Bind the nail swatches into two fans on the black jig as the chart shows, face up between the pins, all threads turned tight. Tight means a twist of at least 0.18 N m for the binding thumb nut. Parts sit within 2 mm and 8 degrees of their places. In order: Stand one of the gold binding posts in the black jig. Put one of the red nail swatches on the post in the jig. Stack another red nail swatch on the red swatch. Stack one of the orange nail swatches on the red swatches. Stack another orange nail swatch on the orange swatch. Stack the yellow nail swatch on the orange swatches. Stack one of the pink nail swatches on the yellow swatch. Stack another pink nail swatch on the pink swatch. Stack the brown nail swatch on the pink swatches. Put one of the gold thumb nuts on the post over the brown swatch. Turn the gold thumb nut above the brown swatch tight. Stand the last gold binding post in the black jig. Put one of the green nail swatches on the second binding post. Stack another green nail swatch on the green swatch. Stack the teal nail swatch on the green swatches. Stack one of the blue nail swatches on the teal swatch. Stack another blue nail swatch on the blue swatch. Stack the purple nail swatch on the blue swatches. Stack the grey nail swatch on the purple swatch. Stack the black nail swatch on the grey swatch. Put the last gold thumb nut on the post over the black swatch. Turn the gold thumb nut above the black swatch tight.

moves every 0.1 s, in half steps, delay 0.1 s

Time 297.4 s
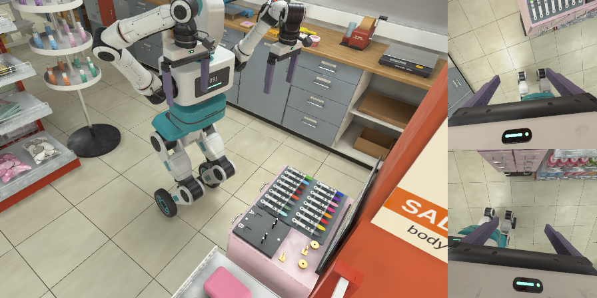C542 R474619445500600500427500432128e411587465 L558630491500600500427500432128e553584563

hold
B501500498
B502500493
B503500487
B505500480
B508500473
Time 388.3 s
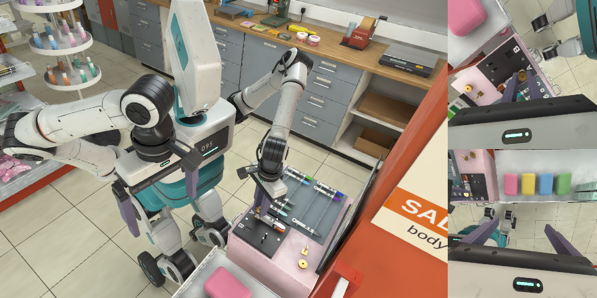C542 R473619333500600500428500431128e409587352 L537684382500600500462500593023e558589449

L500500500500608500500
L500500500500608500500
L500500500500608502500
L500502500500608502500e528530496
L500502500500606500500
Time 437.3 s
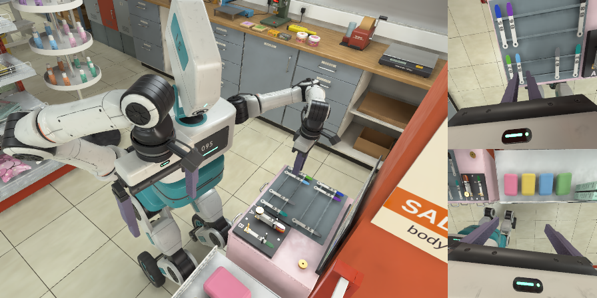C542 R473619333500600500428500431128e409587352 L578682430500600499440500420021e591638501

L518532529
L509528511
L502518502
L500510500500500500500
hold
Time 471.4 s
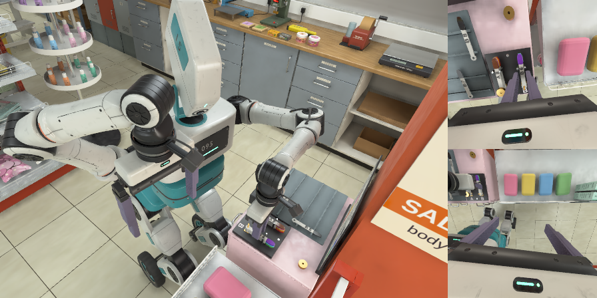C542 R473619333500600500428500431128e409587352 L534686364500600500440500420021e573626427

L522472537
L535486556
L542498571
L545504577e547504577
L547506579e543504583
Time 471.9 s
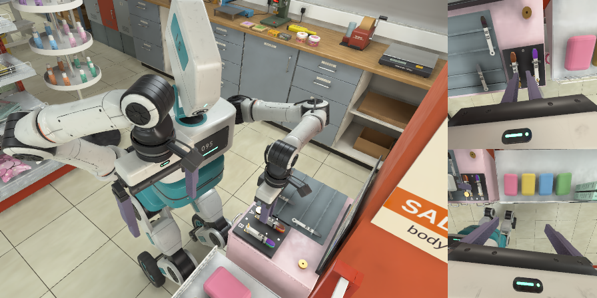C542 R473619333500600500428500431128e409587352 L543680378500600499440500420021e583624443

L547506581
L545504579
L543508575
L540516569
L529524548
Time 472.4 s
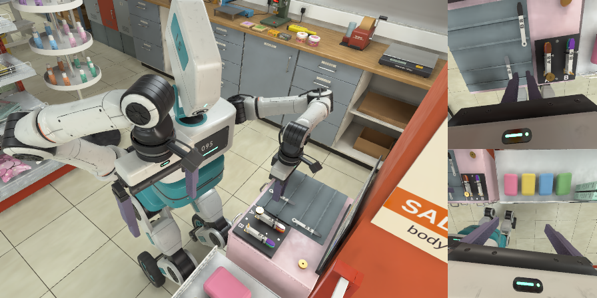C542 R473619333500600500428500431128e409587352 L554681397500600499440500420021e591627462

L516530525
L505528508
L502520502
hold
hold
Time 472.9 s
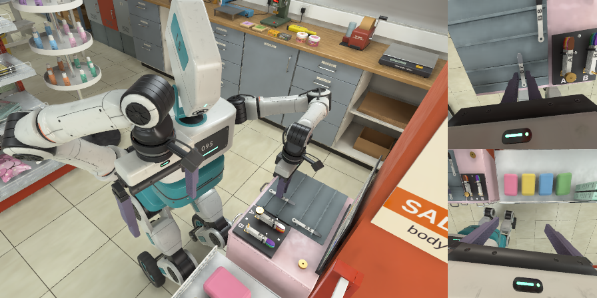C542 R473619333500600500428500431128e409587352 L558688404500600500440500420021e593632470

L498500500
hold
L500502500
L500508500
L500516500
L500514500
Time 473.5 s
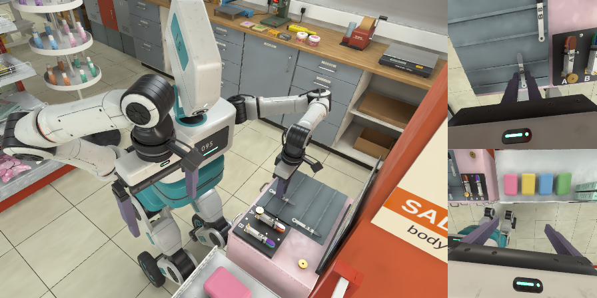C542 R473619333500600500428500431128e409587352 L558690404500600500440500420021e593632470

L500508500
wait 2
L500500498500500500480
hold
L500500500
hold
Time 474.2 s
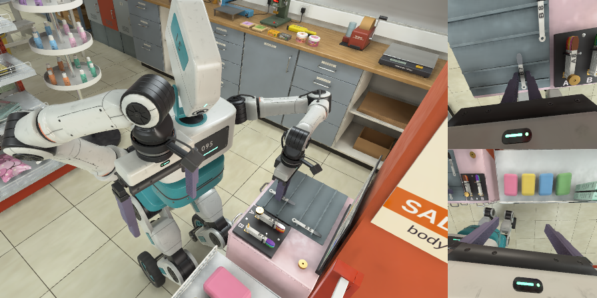C542 R473619333500600500428500431128e409587352 L558691404500600500440500420017e594633470

hold
hold
L500496500
L500480498e498484504
L497462492
L482452471
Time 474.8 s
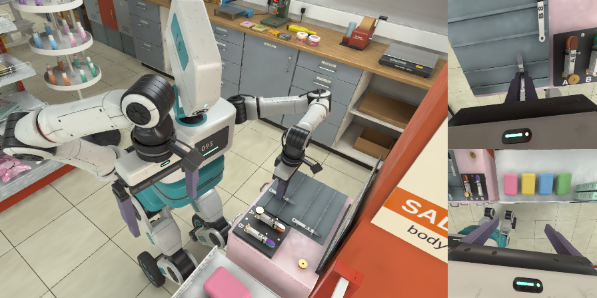C542 R473619333500600500428500431128e409587352 L558689404500600500440500420011e593632470

L467452446500500500500
L456464427
L451480419
L449492413e461480413
L447498413
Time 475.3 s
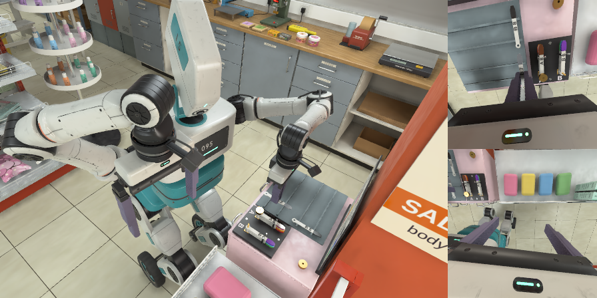C542 R473619333500600500428500431128e409587352 L549679389500600501440501420011e587625451

L449500415
L453502419
L462508435
L475516454
L489516477
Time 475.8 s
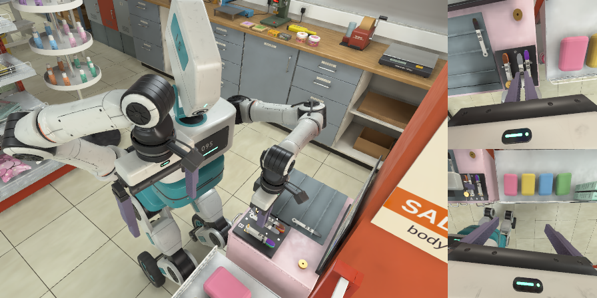C542 R473619333500600500428500431128e409587352 L536679367500600501440501420011e574623430

L498512494
hold
hold
hold
L500506500
L500512498
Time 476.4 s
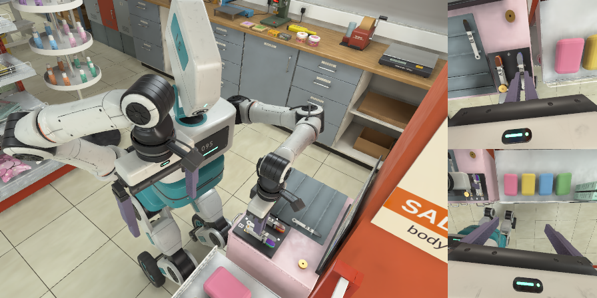C542 R473619333500600500428500431128e409587352 L534681364500600500440500420011e573624428

L500520498
L498522500
L500518502
L502510500500500500510
hold
